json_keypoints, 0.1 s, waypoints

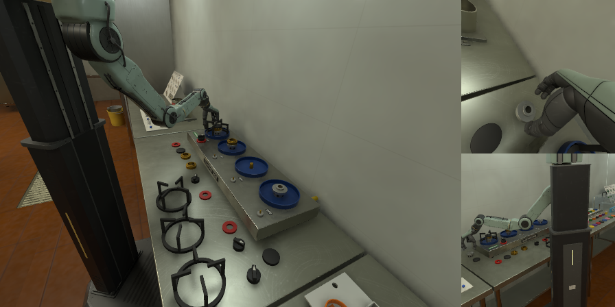R 238 713 77, 0 0 -100, 42 91 0, 72, tips 20 11 149, 31 102 150, 8 101 150, -13 49 80. Base. Camera 579 -609 603, -12 87 -48, 99 16 4
{"arm": {"points": [238.5, 713.3, 196.5, 218.6, 671.8, 76.6, 257.4, 754.8, 76.5], "thumb": [19.7, 10.8, 148.7], "index": [31.1, 101.9, 150.2], "middle": [8.3, 101.3, 150.1], "ring": [-13.4, 48.5, 79.9]}, "base": [0.0, 0.0, 0.000]}

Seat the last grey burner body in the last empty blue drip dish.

{"arm": {"points": [235.3, 714.1, 190.3, 215.6, 673.1, 70.2, 254.2, 755.8, 70.3], "thumb": [19.8, 11.1, 148.7], "index": [31.1, 102.0, 150.2], "middle": [8.2, 101.5, 150.1], "ring": [-13.5, 48.8, 79.9]}}
